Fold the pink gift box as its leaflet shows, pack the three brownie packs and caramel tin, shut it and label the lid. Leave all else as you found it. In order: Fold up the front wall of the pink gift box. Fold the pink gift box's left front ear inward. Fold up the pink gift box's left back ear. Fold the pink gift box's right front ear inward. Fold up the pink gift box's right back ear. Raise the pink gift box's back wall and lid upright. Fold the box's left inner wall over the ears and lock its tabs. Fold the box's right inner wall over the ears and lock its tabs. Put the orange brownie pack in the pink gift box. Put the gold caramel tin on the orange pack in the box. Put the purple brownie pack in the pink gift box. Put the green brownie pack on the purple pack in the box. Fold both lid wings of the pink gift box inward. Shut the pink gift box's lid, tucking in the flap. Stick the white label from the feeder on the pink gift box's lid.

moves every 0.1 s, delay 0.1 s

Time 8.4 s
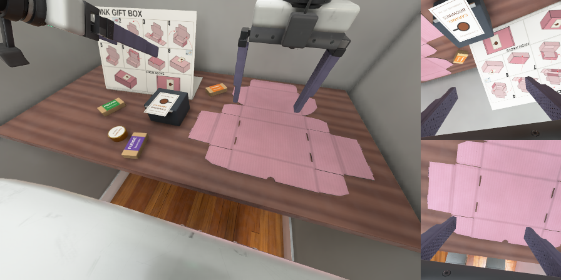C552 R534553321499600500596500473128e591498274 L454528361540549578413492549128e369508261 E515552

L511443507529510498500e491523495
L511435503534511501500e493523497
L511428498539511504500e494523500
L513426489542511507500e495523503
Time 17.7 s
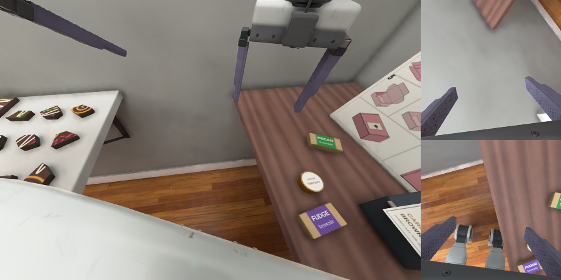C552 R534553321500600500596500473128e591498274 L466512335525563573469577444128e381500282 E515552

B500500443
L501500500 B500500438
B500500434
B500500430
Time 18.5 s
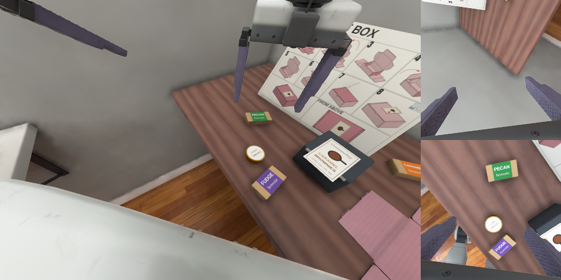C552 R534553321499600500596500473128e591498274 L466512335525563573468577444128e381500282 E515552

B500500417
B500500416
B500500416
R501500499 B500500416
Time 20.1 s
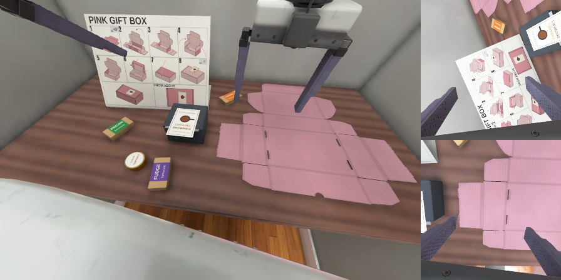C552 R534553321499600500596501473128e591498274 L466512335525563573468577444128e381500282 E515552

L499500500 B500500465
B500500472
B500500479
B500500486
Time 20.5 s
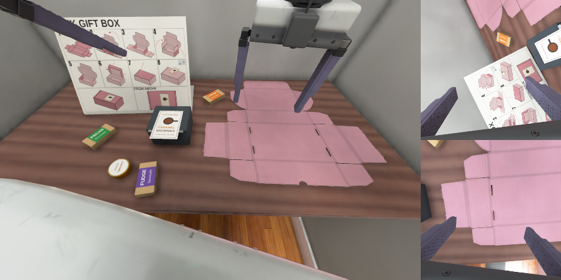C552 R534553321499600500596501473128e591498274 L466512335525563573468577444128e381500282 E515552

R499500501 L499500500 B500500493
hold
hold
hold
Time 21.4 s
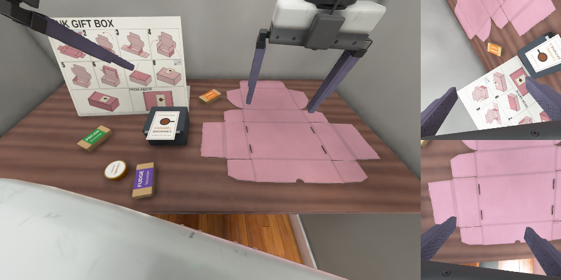C552 R548553320499600500598501479120e603502267 L474522328521577561458563435128e391492288 E515552

R563502492500493500500e535510470 L534541467479508512500e543477520
R564503492499493499492e531512471 L536540467479508511460e545485523
R563503492499493499500e527513472 L536539467479509510460e547492525
R563503493500494499491e524512473 L535539467478509509460e548498526
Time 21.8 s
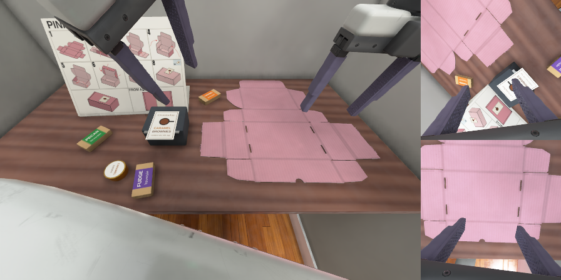C552 R576554316499600500599501489094e618507254 L490540313510594532440531426061e411484298 E515552

R563502493500494499500e520511474 L536538466478509508480e550505527
R559502493500494499500e516510477 L534535468480509507500e548510525
R536502495500496499500 L520521481487506504500e529508515
R512501498 L506507494e508504505
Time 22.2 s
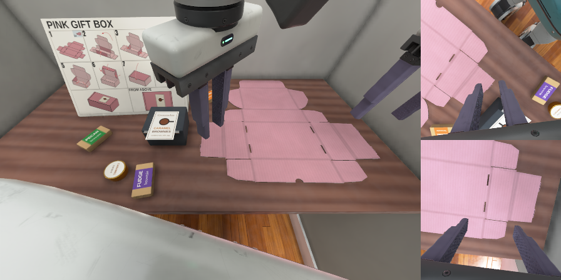C552 R602556312499600500600501498085e625511244 L504555299499600502429501430030e430487307 E515552

hold
hold
R500500500500500500500
hold
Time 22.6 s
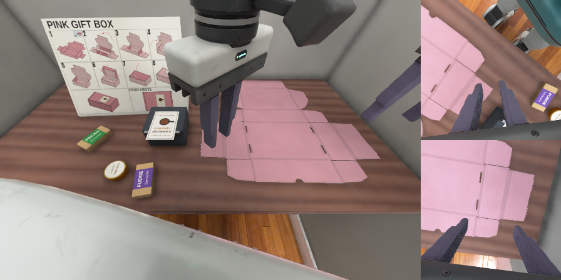C552 R603556312500600500600500499085e625511244 L505556299500600500428500431030e430487307 E515552

L500500500 E491497
E468489
E437479
E413471
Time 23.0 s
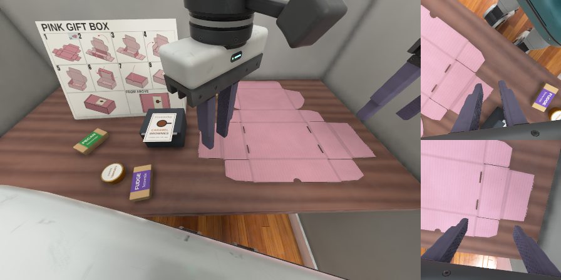C551 R597556319500600500600500506085e624512253 L500556298500600500433500426030e425487301 E511551

E406469
E421475
hold
hold
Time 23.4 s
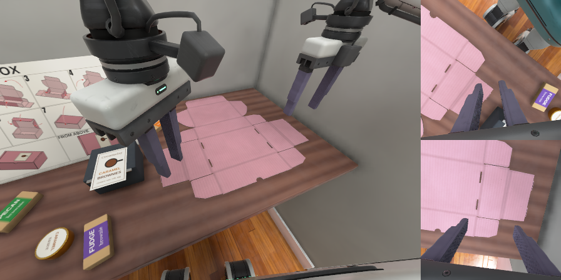C544 R560558346500600500591500541085e609514294 L477558292500600500465500406030e406489268 E490544

hold
hold
hold
hold
hold
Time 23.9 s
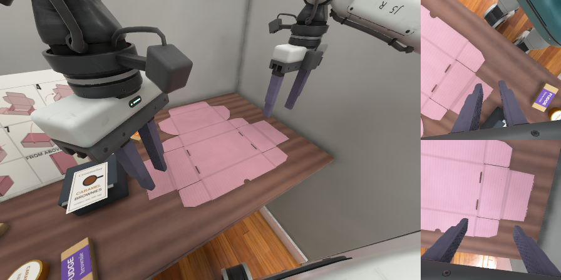C543 R554558349500600500589500546085e606514299 L474558291500600500469500405030e405489264 E487543

hold
Le497510507
Le495519513
Le495523515
Le497522515
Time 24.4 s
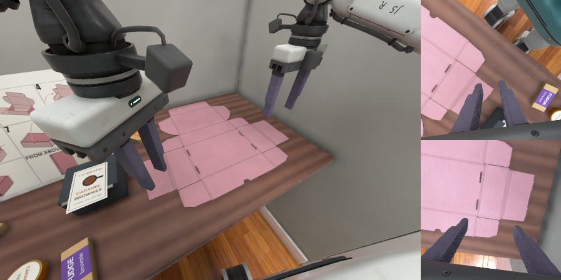C543 R554558349500600500589500546085e606514299 L474558291500600500469500405030e403496268 E487543

R489507502 L510506503501495500500e507515516
R471519505 L526517508502488501500
R461528507 L537525512502483501500
R458530507 L540526513503482501500e539503521
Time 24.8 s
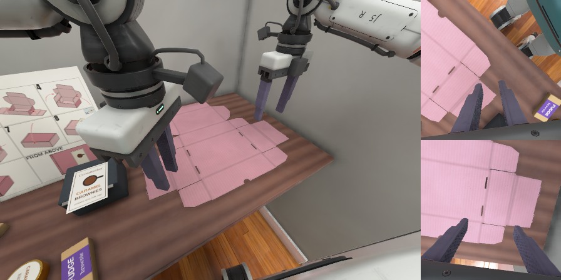C543 R544565351500600500589500546085e600515304 L484565294498600502484501401030e412499276 E487543

R458529507 L540525513503482500500
R458529507 L540525513504482500500
R458529507e469506515 L539526513504481500500
R458529506 L539526513504481500500
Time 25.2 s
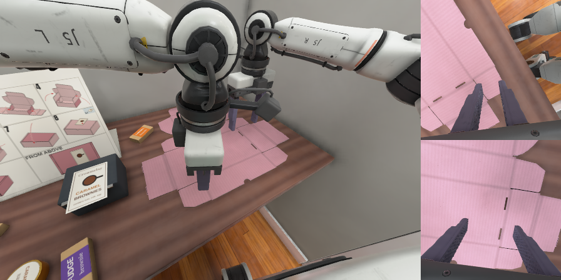C543 R526578354500600500589500546085e587518311 L501576299496600506512506401030e430501283 E487543

R463528506 L539525513504482499500
R471529505 L540525513504482499500
R482528503 L536526512503484499500
R493526501 L528526511503487498500
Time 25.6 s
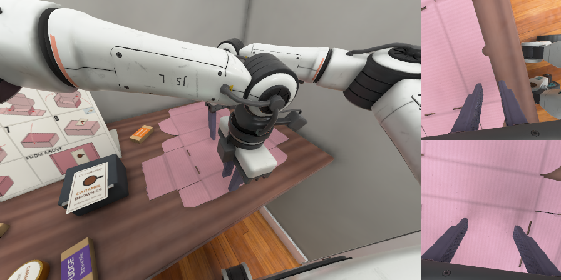C543 R513591356500600500589500546085e576524316 L518587305494599509537510408030e449506286 E487543

R499523501 L517523509502492498500
R500523500500501500500 L506520506500497498500
R500520500500501500500 L500514505499499499500
L497507507
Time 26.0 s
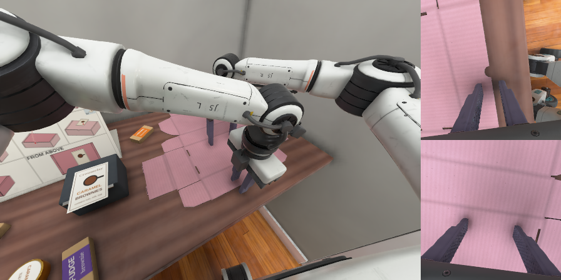C543 R512596357499600501589500546085e576527317 L522596308495599509545510411030e454511288 E487543

L496502509
L494502513
L493502514
L493502514
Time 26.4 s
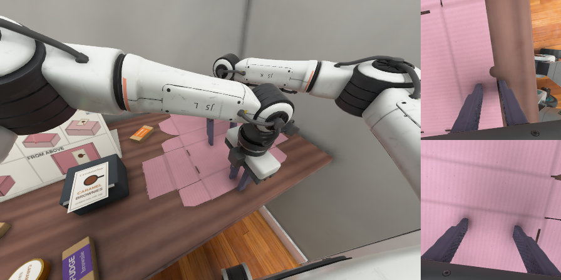C543 R512596357499600501589500546085e576527317 L521595311496600508544509411031e452512289 E487543

L493501513
L494498512
L495494510
L496490509
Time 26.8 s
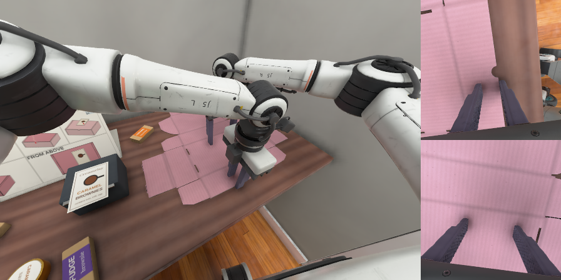C543 R512595358499600501589500545084e576526317 L520594312496600507544508411032e452512289 E487543

L495487511
L495484512
L494481514504500500500
L493479516507499499500
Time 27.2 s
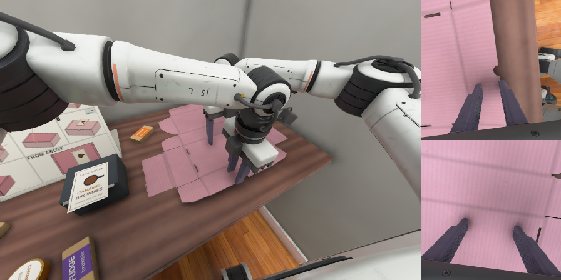C543 R512596358499600501589500545084e576526317 L518588315496599509544510411030e450509288 E487543

L494480514507500498500
L492481517508500496500
L489484521509500494500
L487488525510499493500
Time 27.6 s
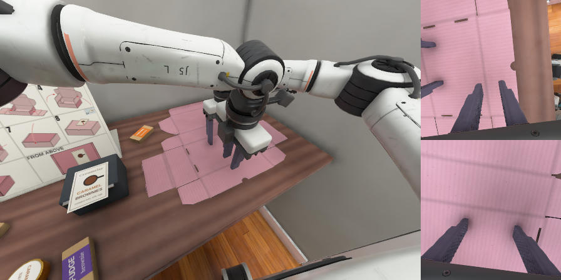C543 R512596358499600501589500545084e576526317 L515580321502598522546518413030e443503286 E487543

L486495527510499493500
L486502527511499493500
L488508524510498493500
L490513521508498495500
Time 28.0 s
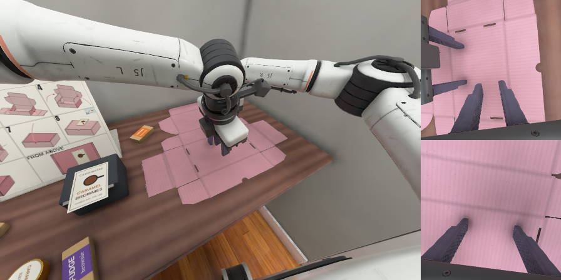C543 R512596358499600501589500545084e576526317 L509579332512592537550527418030e431503285 E487543

L493513516505499497500
L495510510503500497492e493502499
L498496497500505501500
L501478481498512506484
